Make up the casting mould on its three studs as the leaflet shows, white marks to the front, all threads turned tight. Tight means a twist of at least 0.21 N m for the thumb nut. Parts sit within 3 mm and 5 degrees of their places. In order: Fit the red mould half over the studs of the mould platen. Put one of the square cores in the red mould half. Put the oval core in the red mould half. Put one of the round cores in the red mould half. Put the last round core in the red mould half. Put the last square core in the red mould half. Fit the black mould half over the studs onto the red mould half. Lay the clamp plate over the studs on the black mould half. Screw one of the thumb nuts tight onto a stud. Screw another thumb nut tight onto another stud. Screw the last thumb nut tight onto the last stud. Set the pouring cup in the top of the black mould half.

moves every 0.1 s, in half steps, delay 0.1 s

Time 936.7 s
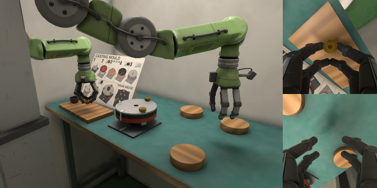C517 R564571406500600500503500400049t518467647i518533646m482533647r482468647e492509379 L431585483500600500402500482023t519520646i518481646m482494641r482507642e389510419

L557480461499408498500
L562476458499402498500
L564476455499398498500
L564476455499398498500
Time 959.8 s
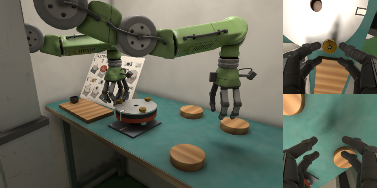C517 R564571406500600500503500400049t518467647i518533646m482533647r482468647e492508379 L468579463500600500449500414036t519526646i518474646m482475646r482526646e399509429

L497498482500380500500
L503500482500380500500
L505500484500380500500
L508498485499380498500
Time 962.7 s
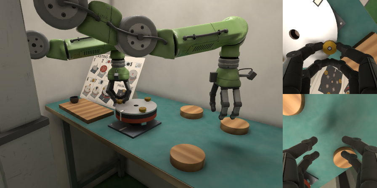C517 R564571406500600500503500400049t518467647i518533646m482533647r482468647e492508379 L472579464500600500401500514021t519518645i518481646m482495641r482505641e403515430

L513496494500620500500
L512496490499620498500
L510496486499622498500
L505496484501622497500
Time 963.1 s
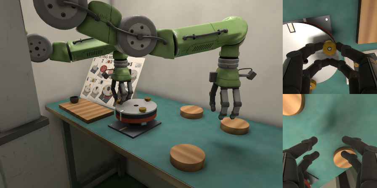C517 R564571406500600500503500400049t518467647i518533646m482533647r482468647e492508379 L475579463500600500448500586021t519517645i518481646m482495641r482505641e405518431

L503496482502620499500
L500496481500620500500
L497496482500620500500
L493496483499620498500
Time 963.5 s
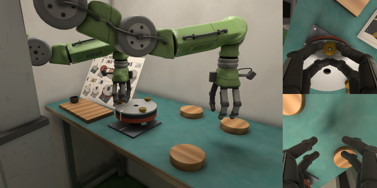C517 R564571406500600500503500400049t518467647i518533646m482533647r482468647e492508379 L475579460499600500535500594020t519517645i518482646m482495641r482505641e404521430

L489496485499620498500
L485496486500622500500
L484496488500622500500
L483498493500612500500
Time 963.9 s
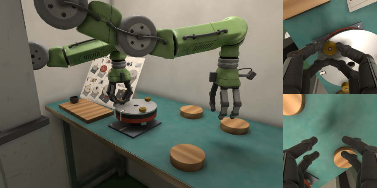C517 R564571406500600500503500400049t518467647i518533646m482533647r482468647e492508379 L473579458500600500595500531020t519518646i518482646m482495641r482505641e401524429

L487498493500570500500
L494496494500526500500
Li501537479
Li501537479
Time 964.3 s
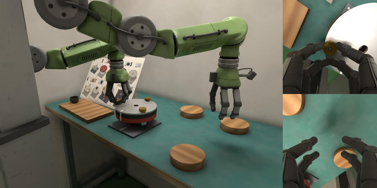C517 R564571406500600500503500400049t518467647i518533646m482533647r482468647e492508379 L471579457500600500597500477020t520518646i518482646m482495641r482505641e400526428

L497498497500500500500i501537479
Li501537479
L497498497i502537479
Li502537479
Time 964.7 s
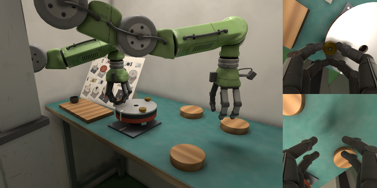C517 R564571406500600500503500400049t518467647i518533646m482533647r482468647e491508379 L471579457500600500597500477020t520518646i518482646m482495641r482505641e400526428

Lt499478490i501532483m500519489r500481489
L496498495500496500500t499490497i501515495m500508496r500491496
L498496492500490500500t500501500i500500501m500499500r500501500
L501498491500466500500i500499500m500498500r500502500
L506498494500438500500t500501499i500499499m500498500r500503500
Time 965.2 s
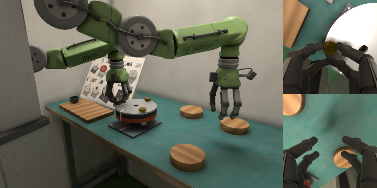C517 R564571406500600500503500400049t518467647i518533646m482533647r482468647e492508379 L471579457500600500598500480023t519519646i518481647m482494642r482506642e400526428

L510498497500412500500t500501499i500499499m500498500
L513498502500392500500t500503499i500497499m500495500r500505500
L514500506500382500500t500506500i500494500m500487503r500513503
L512500513500378500500t499507501i500496501m500485504r500514504
